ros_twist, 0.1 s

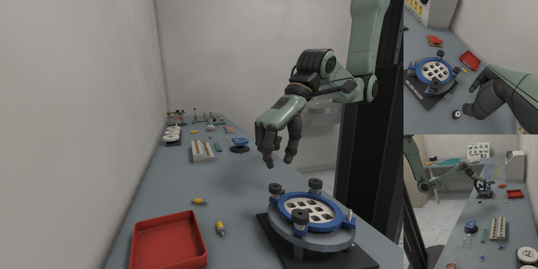R 552 44 115, 1 0 -100, 99 -16 1, 19, tips 19 29 148, 20 83 150, 8 53 89, -13 48 80. Camera 929 355 317, -44 -86 -25, -88 48 -8

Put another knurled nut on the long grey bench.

twist: {linear: {x: 0.095, y: 0.072, z: 0.040}, angular: {x: 0.00, y: 0.04, z: -1.10}}
gripper: {position: 0.020}
thumb: {thumb_x: 0.000, thumb_y: 0.000, thumb_z: 0.000}
index: {index_x: 0.000, index_y: 0.000, index_z: 0.000}
middle: {middle_x: 0.000, middle_y: 0.000, middle_z: 0.000}
ring: {ring_x: 0.000, ring_y: 0.000, ring_z: 0.000}
